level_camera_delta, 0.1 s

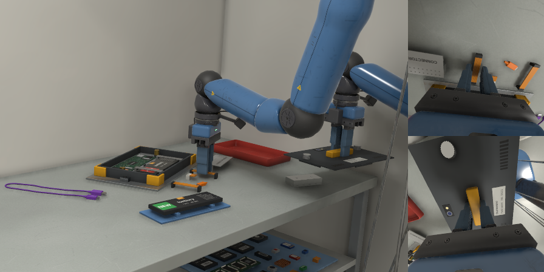R 381 363 1530, 0 100 0, 63 0 -77, 21. L 26 434 1536, 0 100 -1, -35 -1 -94, 23. Base. Camera 1317, 1 22 98, 100 -6 0

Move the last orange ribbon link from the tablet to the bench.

R500499500500500500479 L500493500500500500500 B500500500
